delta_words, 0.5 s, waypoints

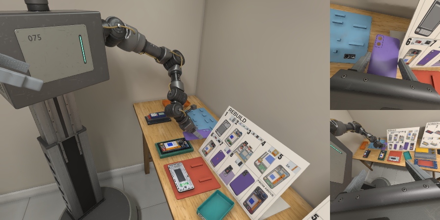R -274 129 354, 60 57 56, 67 3 -74, 110. L 194 624 823, 68 73 10, 17 -2 -99, 77. Base. Camera 719, 1 51 86, 100 -2 0

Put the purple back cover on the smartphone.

R right 0 L left 48 down 9 near 22 tipnear 1 ccw 2 tipright 1 close 5
